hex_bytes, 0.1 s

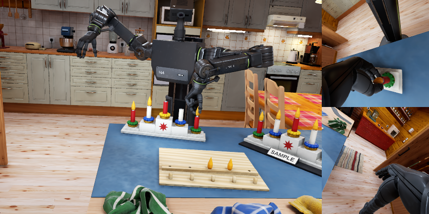R -335 144 1372, 0 100 0, -42 0 -91, 81, tips 13 -10 103, 18 89 104, 3 90 105, -11 90 102, -24 88 86. L 191 350 1239, 22 93 -31, 55 -38 -74, 12, tips 14 -26 105, 20 -52 105, 5 -50 105, -9 -35 47, -18 -34 43. Base. Camera 480, 2 26 96, 100 -7 0

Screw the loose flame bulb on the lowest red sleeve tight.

80080080080080080000080080080080080080080080080080080080080080080080D7F67FD7E8704A8CFFF800800800800800800800800800800800800800800800800800800
